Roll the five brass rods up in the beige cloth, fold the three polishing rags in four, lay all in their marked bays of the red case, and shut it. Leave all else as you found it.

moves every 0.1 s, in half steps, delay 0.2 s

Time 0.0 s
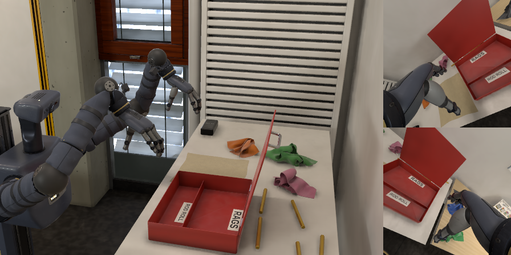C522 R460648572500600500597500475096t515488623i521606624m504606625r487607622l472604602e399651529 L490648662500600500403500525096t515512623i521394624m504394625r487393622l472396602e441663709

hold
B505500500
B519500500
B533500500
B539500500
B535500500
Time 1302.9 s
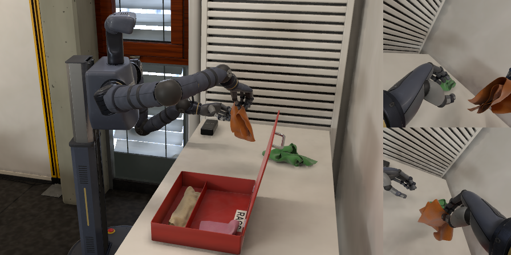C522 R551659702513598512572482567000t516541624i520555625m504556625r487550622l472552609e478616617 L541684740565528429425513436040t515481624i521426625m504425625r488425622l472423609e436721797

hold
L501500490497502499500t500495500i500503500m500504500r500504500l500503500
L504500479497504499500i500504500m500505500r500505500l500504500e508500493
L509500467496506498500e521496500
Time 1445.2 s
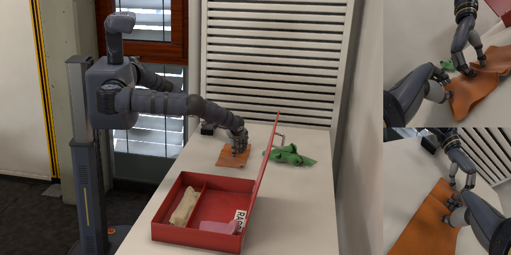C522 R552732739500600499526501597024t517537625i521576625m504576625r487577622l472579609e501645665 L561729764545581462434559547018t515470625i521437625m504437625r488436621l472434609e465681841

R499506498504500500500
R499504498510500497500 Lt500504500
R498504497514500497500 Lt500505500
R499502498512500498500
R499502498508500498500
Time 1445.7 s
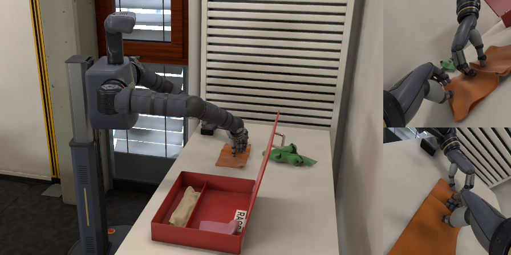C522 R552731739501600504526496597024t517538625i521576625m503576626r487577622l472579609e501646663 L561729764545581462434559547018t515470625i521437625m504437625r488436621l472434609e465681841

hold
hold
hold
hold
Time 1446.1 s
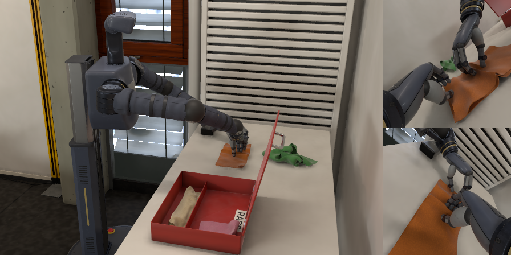C522 R551731738503600509526491596023t517539625i521576625m503576626r487577622l472579609e500648659 L561729764545581462434559547018t515470624i521437625m504437625r488436621l472434609e465681841

Rt499485500
Rt499481500 Lt499504501
Rt498479500
R502504499t499485500
Rt499490500
hold
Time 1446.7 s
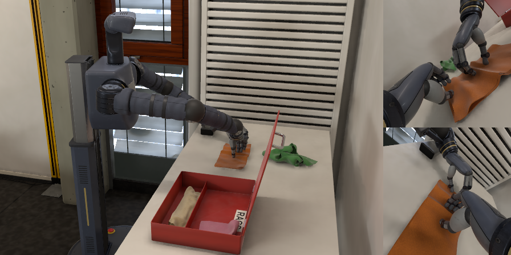C522 R551731739503600509526491596038t515523624i521576625m503576626r487577622l472579609e500648659 L561729764545581462434559547018t515470624i521437625m504437625r488436621l472434609e465681841

hold
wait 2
Ri500490501m500489500r500488500l500491500
Lt500504501
Ri500489500m501489500r500489500
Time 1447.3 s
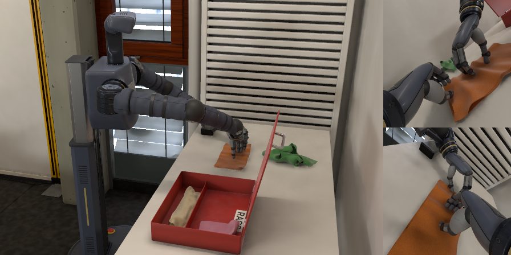C522 R552731739503600508526491596042t515519624i521576625m503576626r487577622l472579609e500648659 L561729764545581462434559547018t515470624i521437625m504437625r488436621l472434609e465681841

Rm501495499
hold
hold
hold
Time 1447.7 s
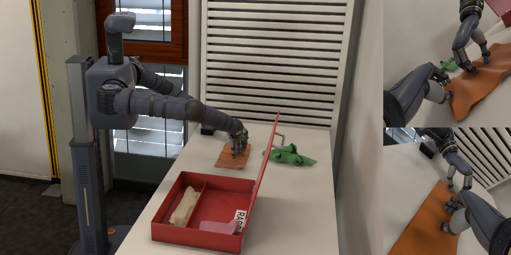C522 R552731739503600508526491596030t515519624i521564626m504563625r487565622l472570609e500648659 L561729764545581462434559547018t515470624i521437625m504437625r488436621l472434609e465681841

Lt499504501
hold
hold
R500504496
R498504492
R500504491
R500504491
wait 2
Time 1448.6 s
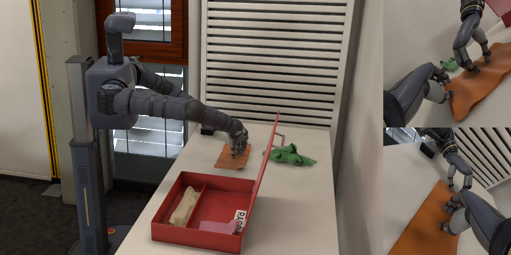C522 R551731738503600508526491596030t515519624i521564626m504563625r487564622l472570609e500648658 L561729764545581462434559547018t515470625i521437625m504437625r488436621l472434609e465681841

hold
R499500498 Lt500504501
R499496498
R502494499498500501500
R504494502495500503500
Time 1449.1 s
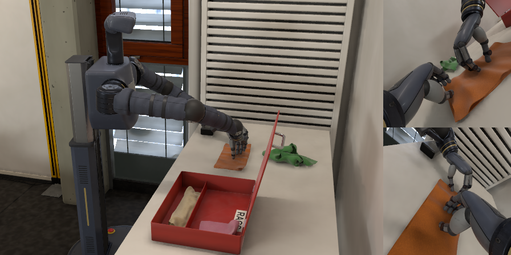C522 R551731737502600508526491596031t515518624i521564626m504563625r487564622l472570609e500648657 L561729764545581462434559547018t515470625i521437625m504437625r488436621l472434609e465681841

R502496508492500502500
R502498508489500501500
R503500505
R501500502 Lt499504500
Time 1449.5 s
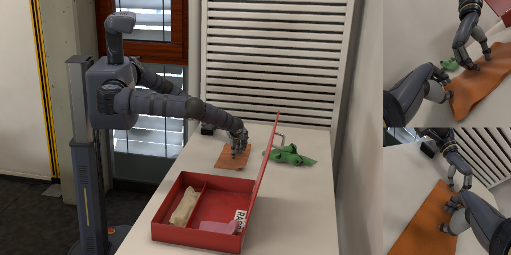C522 R551730738501600505526495596033t515516624i521564626m504563625r487564622l472570609e501645660 L561729764545581462434559547018t515470625i521437625m504437625r488436621l472434609e465681841

hold
hold
Rt501506500i500498499m500499500r500498500
Ri500498499
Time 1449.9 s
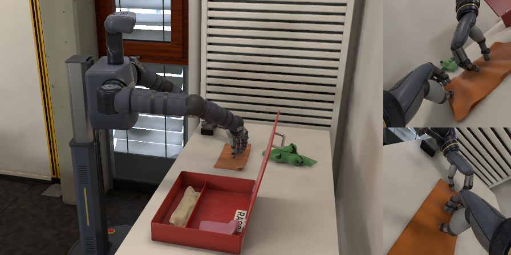C522 R551730738501600502526498597033t515516624i521564626m504563625r487564622l472570609e501644662 L561729764545581462434559547018t515470624i521437625m504437625r488436621l472434609e465681841

Ri500499500
hold
hold
hold
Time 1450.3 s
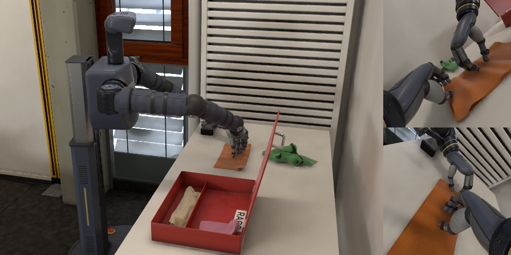C522 R551730738501600502526498597026t515521624i521563625m504563625r487563622l472570609e501644662 L561729764545581462434559547018t515470624i521437625m504437625r488436621l472434609e465681841

hold
hold
Lt499503501
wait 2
R500502500
R500504500498500501500
R501506502
R501506502497500502500 Lt500503501
R500508500
R502506499496500500500
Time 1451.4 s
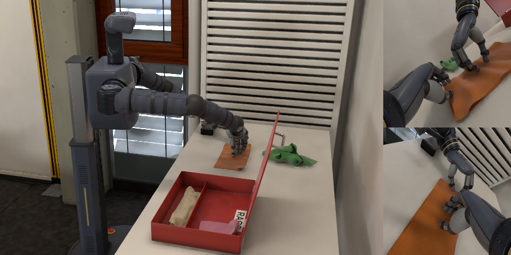C522 R551731738500600501526499597026t515522624i521563625m504562625r487563622l472570609e501644663 L561729764545581462434559547018t515469624i521437625m504437625r488436621l472434609e465681841

R502506499
R500506500
Lt499504500
hold
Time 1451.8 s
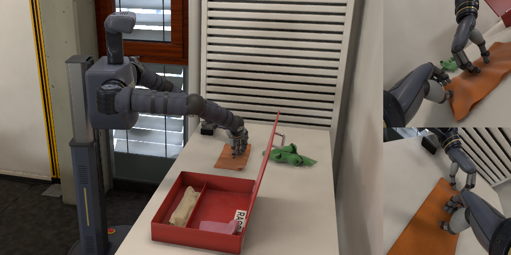C522 R552732738500600498526502597026t515522624i521562625m504562625r487563622l472570609e501644665 L561729764545581462434559547017t515469625i521437625m504437625r488436621l472434609e465681841

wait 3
Rt501514500
Rt502520499
Rt502521498
Lt500504501
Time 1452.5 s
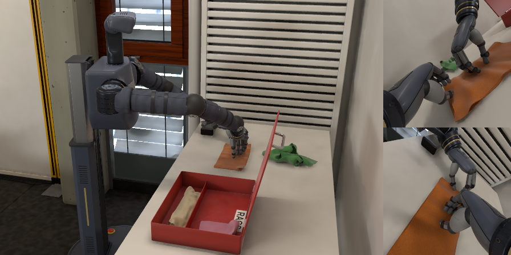C522 R552732738500600499526501597020t516527624i521562625m504562625r487563622l472570609e501645665 L561729764545581462434559547018t515470624i521437625m504437625r488436621l472434609e465681841

hold
hold
hold
hold
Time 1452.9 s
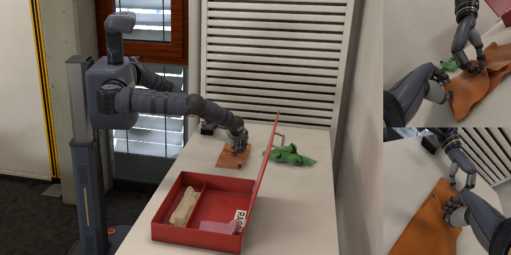C522 R552732738500600499526501597004t518544623i521562625m504562625r487563622l472570609e501644665 L561729764545581462434559547018t515470624i521437625m504437625r488436621l472434609e465681841

hold
Rt498482502 Lt500503501
Rt498480502
hold
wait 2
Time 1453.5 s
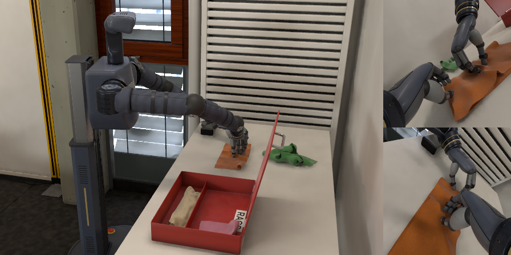C522 R552732738500600499526501597018t516529624i521562625m504562625r487563622l472570609e501645665 L561729764545581462434559547017t515469624i521437625m504437625r488436621l472434609e465681841

hold
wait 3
R499504498503500501500 Lt499504501
R501504497506500499500
R499502498512500498500
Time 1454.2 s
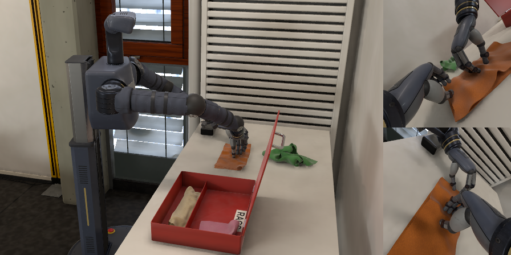C522 R552732738500600499526501597022t516525624i521562625m504562625r487563622l472570609e501645665 L561729764545581462434559547017t515469624i521437625m504437625r488436621l472434609e465681841

R498502497514500497500
R499502494510500497500
R498504492506500499500
R498504492
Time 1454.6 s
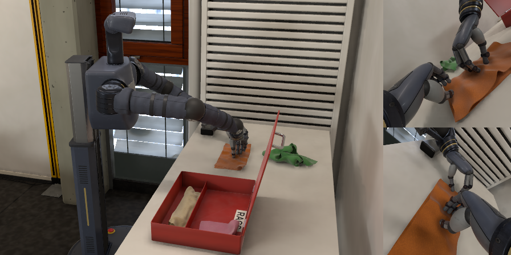C522 R551731738502600507526493596022t516525624i521562625m504562625r487563622l472570609e500647660 L561729764545581462434559547018t515470625i521437625m504437625r488436621l472434609e465681841

R497504490
R498498492498500501500
R500494496494500501500 Lt500505500
R503490501
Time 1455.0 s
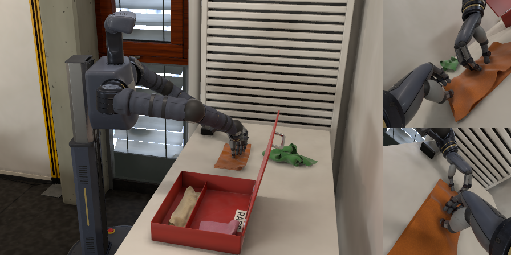C522 R551731736502600509526491596020t516527624i521562625m504562625r487563622l472570609e500648657 L561729764545581462434559547017t515469625i521437625m504437625r488436621l472434609e465681841

R501488502498500501500
R500492500498500501500
hold
Lt499504501
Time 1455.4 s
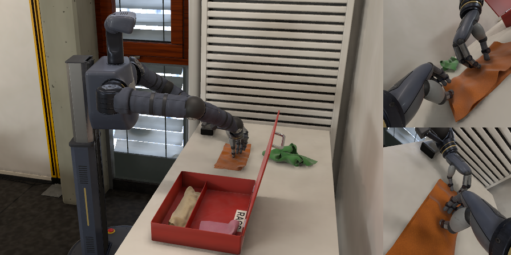C522 R551729736502600506526494596023t516524624i521562625m504562625r487563622l472570609e500645658 L561729764545581462434559547018t515470624i521437625m504437625r488436621l472434609e465681841

hold
Rt499492500i500497500m500497500r500498500
Rt497477500
Rt496475501 Lt499503501
Rt497480500
Rt497485498
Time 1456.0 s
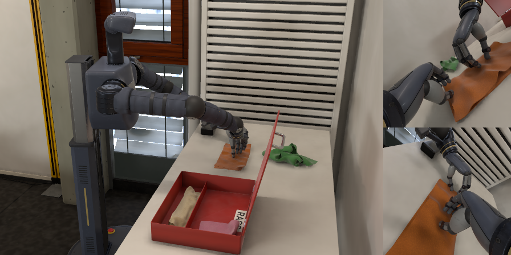C522 R551729736502600505526495596029t514517625i521560625m504560625r487561622l472570609e500644658 L561729764545581462434559547018t515470624i521437625m504437625r488436621l472434609e465681841

Rt498489497
hold
hold
hold
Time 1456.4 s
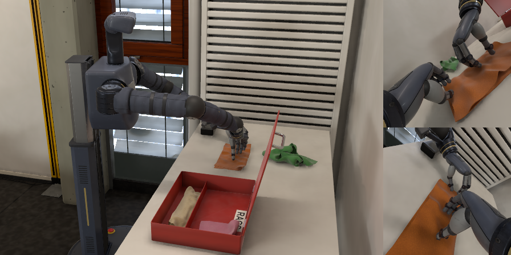C522 R551729736502600505526495596052t510493624i521559625m504559625r487561622l472570609e500644658 L561729764545581462434559547017t515469624i521437625m504437625r488436621l472434609e465681841

hold
R500500504 Lt500504501
R503502510498500501500
R504504516
R505504520497500502500
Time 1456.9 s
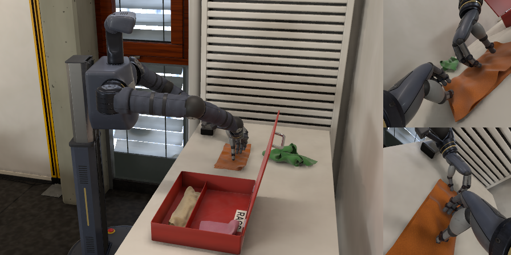C522 R551729736502600505526495596056t510489623i521559625m504559625r487561622l472570609e500644658 L561729764545581462434559547018t515469624i521437625m504437625r488436621l472434609e465681841

R505504520
R505504518497500499500
R504504516497500499500
R504502511
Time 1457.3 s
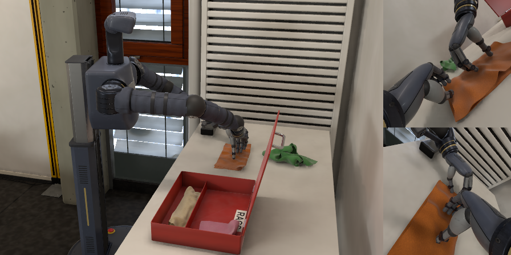C522 R552730740500600503526497597056t510488623i521559625m504559625r487561622l472570609e501645664 L561729764545581462434559547018t515469624i521437625m504437625r488436621l472434609e465681841

Lt499504501
R501500502
hold
hold
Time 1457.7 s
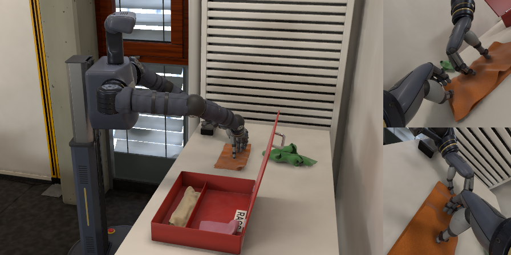C522 R553730743501600502526498597056t510488623i521559625m504559625r487561622l472570609e501646667 L561729764545581462434559547018t515469625i521437625m504437625r488436621l472434609e465681841

R502502499
R502504499
R500504500
R500506500
R500508500
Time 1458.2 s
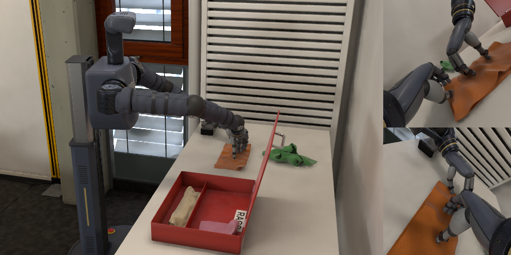C522 R553731743501600502526498597056t510488623i521559625m504559625r487561622l472570609e501646667 L561729764545581462434559547017t515469625i521437625m504437625r488436621l472434609e465681841

R500506500
R500506500
hold
Lt499504500
hold
